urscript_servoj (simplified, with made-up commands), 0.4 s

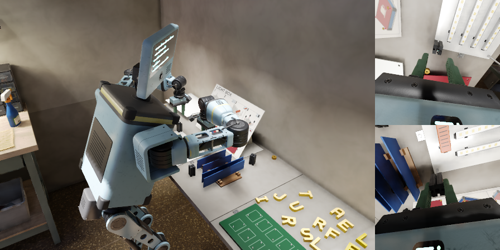R joints 114 14 -91 99 91 -90 85, 440 -1 980, 1 0 -100, 0 100 0, 27. L joints 115 59 -89 116 -88 92 -33, 440 283 990, 0 0 -100, -100 0 0, 41. Torso joints 444. Base. Camera -341 -1061 1842, 46 73 -51, 85 -53 1
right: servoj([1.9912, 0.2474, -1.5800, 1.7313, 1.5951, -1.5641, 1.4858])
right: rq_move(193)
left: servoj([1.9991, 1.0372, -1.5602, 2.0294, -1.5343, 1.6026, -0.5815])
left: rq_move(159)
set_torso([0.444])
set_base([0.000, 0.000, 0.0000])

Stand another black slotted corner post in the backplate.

right: servoj([1.9788, 0.2472, -1.5886, 1.7310, 1.5813, -1.5549, 1.4857])
right: rq_move(255)
set_base([0.000, 0.000, 0.0001])
